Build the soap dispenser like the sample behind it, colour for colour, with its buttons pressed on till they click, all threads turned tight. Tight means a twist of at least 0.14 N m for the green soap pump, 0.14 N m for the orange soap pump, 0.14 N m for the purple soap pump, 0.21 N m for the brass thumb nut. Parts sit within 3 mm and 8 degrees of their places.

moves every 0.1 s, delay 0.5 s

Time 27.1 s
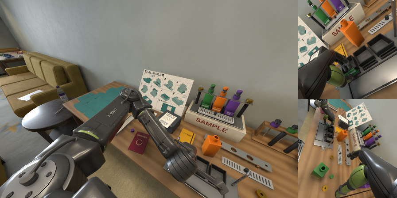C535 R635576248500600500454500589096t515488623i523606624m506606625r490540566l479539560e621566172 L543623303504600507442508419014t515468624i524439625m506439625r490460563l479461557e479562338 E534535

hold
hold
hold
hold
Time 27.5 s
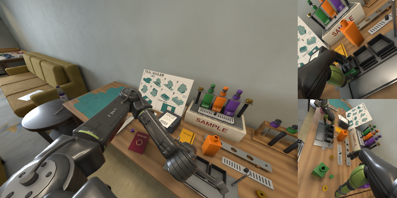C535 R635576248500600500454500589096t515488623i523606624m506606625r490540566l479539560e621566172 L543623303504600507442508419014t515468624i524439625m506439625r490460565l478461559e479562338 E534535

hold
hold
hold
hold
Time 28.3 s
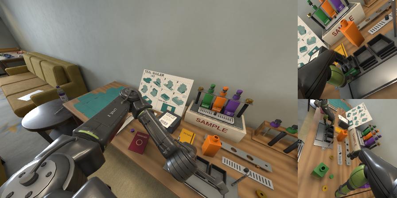C535 R635576248500600500454500589096t515488623i523606624m506606625r490540566l479539560e621566172 L543623303504600507442508419014t515468624i524439625m506439625r490460566l479461559e479562338 E534535

L496452504e491467502
L493447509500501500500e482467502
L488450516e470470503
L483465525
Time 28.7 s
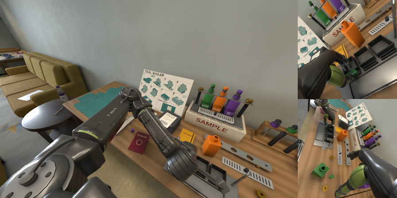C535 R635576248500600500454500589096t515488623i523606624m506606625r490540566l479539560e621566172 L543620303505600507442508419020t515470624i524436625m506436625r490460566l479461559e479562338 E534535

L480480532500501500500
L474491541500502500500
L470497549
L468499552500501499500e433510491
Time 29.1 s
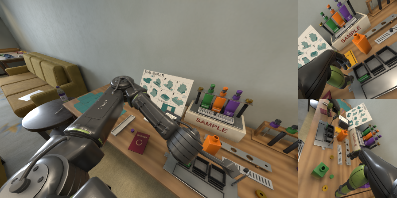C535 R635577248500600500454500589096t515488623i523606624m506606625r490540566l479539560e621566172 L541600306505600507441508419024t515473624i524433625m506434625r490460566l479461559e474550339 E534535

L467499552501502499500e439508485
L467499552501502500500
L468500552
L468499552501502500500
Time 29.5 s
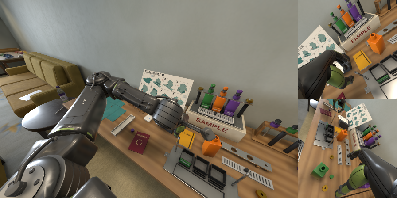C535 R635576248500600500454500589096t515488623i523606624m506606625r490540566l479539560e621566172 L531592322504600506440508420024t515473624i524433625m506434625r490460566l479461559e452546340 E534535

L467500552
L467500552501502499500
L468499552
L468499552501501500500
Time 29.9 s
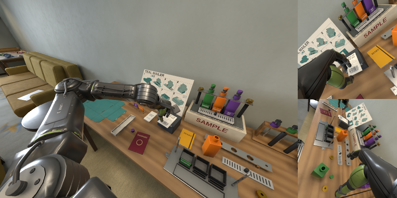C535 R635576248500600500454500589096t515488623i523606624m506606625r490540566l479539560e621566171 L519592342505600507438508422024t515473624i524433625m506434625r490460566l479461560e426550335 E534535

L468499551501502500500e494499495
L470501547
L474504543501501500500
L479518534501501500500
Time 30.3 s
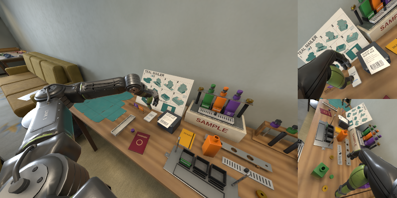C535 R635576248500600500454500589096t515488623i523606624m506606625r490540566l479539560e621566171 L504592368506600507436509424024t515473624i524433625m506434625r490460566l479461560e413554328 E534535

L484531526501501500500
L489544516
L493548509
L496539504
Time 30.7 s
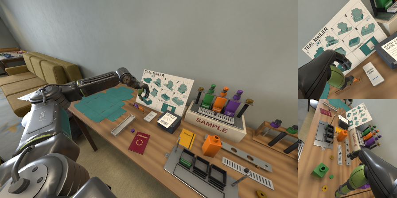C535 R635576248500600500454500589096t515488623i523606624m506606625r490540566l479539560e621566171 L491593390506600507434509425024t515473624i524433625m506434625r490460566l479461560e410554325 E534535

L499525501
L500511499
hold
hold
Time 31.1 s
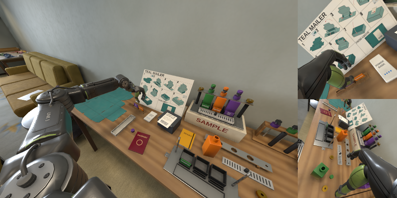C535 R635576248500600500454500589096t515488623i523606624m506606625r490540566l479539560e621566171 L485608400506600507433509426024t515473624i524433625m506434625r490460566l479461560e411558327 E534535

hold
L500499499
hold
L500502499t500495500i500504500m500505500
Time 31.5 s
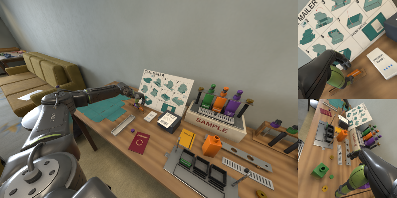C535 R635576248500600500454500589096t515488623i523606624m506606625r490540566l479539560e621566171 L484618401506600507434510426024t515473624i524433625m506434625r490460566l479461560e412561327 E534535

L500507500
L500512500500499500500i500504500m500505500e504498504
L500513500t500496500i500505500m500505500e504499503
L500508500m500505500e503503502
L500504499t500496500i500505500m500506500
Lt500496500i500505500m500506500
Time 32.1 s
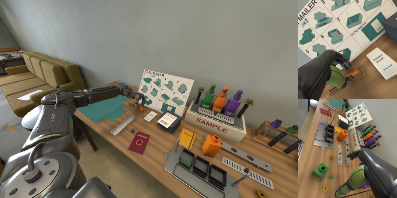C535 R635576248500600500454500589096t515488623i523606624m506606625r490540566l479539560e621566171 L484619401506600508434510426020t515470624i524435625m506436626r490460566l479461560e412561327 E534535

Lt500496500i500505500m500506500
Lt500496500i500505500
Lt500499500i500503500m500502499
Lt500494498i499502499m500504498r500500499l500500499
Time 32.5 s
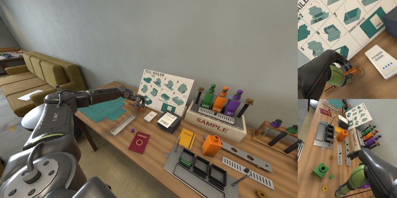C535 R635576248500600500454500589096t515488623i523606624m506606625r490540566l479539560e621566171 L485623402506600507434510425010t515466624i524440625m506442626r490460566l479461560e414562328 E534535

Lt501487495i498504497m499507496r500500497l500500497
Lt502484493i498505497m499508495
Lt502485494r500500497l501500497
Li499507498m499509496r500500497
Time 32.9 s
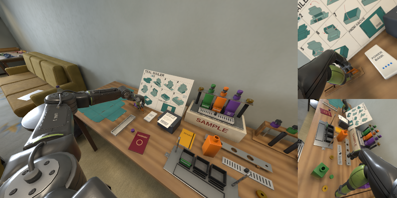C535 R635576248500600500454500589096t515488623i523606624m506606625r490540566l479539560e621566171 L485624402506600508434510425002t515463625i524446626m506447627r490460566l479461560e414562328 E534535

Lt501486495l501499498
Lr500500497l500500498
L500498500
Lr500499497l500500498
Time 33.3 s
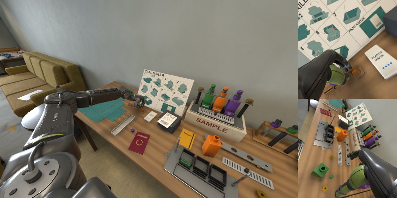C535 R635576248500600500454500589096t515488623i523606624m506606625r490540566l479539560e621566171 L485624402506600508434510425000t515461624i523446625m506448625r490460563l479461557e414562328 E534535

hold
hold
L500489499r499499499l500499499
L500477498
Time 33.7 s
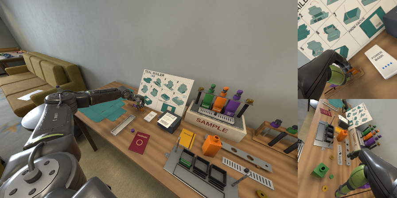C535 R635576248500600500454500589096t515488623i523606624m506606625r490540566l479539560e621566171 L485624402506600508434510425000t515462624i523447625m505448626r490460560l479460554e414562328 E534535

L501462496
L503450493r500499499l500499499
L509444485
L515446476499499501500
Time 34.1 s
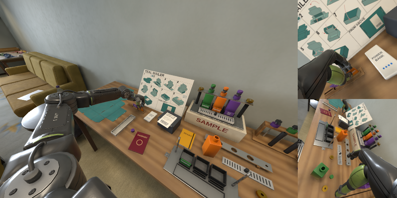C535 R635576248500600500454500589096t515488623i523606624m506606625r490540566l479539560e621566171 L485623402506600507434509425000t515462624i523447625m505448626r490459557l479460552e414562328 E534535

L522455466
L528465457500499500500e501489500
L531477451500498500500e502490501
L533488447e508493505
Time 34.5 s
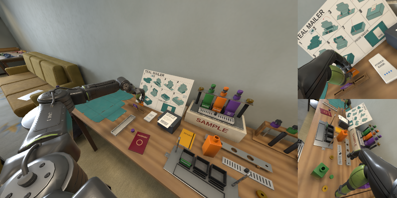C535 R635576248500600500454500589096t515488623i523606624m506606625r490540566l479539560e621566171 L486606400506599508434510425000t515462624i523447625m505448626r490458556l478459551e412559327 E534535

L534495446499499500500e513494508
L535498447499498499500e518493511
L535499447
L535500446500498500500
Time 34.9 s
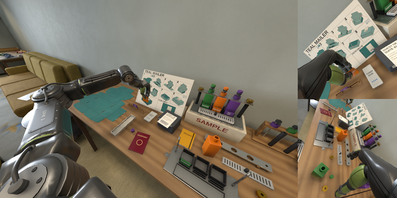C535 R635576248500600500454500589096t515488623i523606624m506606625r490540566l479539560e621566171 L497588383506600508436510424000t515462624i523447625m505448626r490458556l478458551e411554326 E534535

L534500446t500486495r500499500
L534499446499498500500e547487516
L534499446499498500500e554484514
L534499447500498500500e562484510
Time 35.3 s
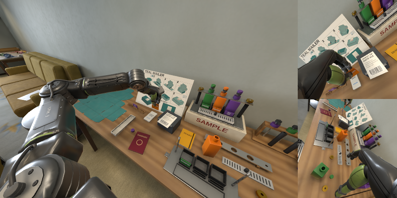C535 R635576248500600500454500589096t515488623i523606624m506606625r490540566l479539560e621567172 L512586360506600508438510422000t515462624i523447625m505448626r490458556l478458551e416551330 E534535

L534500447e567486505
L534503447499498500500e570488499
L533509448e572493492
L531517450500499500500e570501487
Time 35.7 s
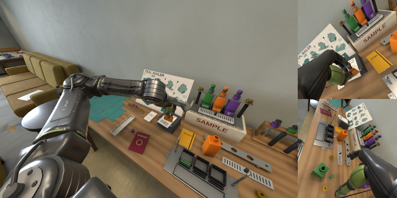C535 R635576248500600500454500589096t515488623i523606624m506606625r490540566l479539560e621566171 L527586337505600508440510421000t515462624i523447625m505448626r490457556l478458551e434546337 E534535

L527530456500499499500e564511483
L522541463500499499500
L514548475
L508550485500499499500
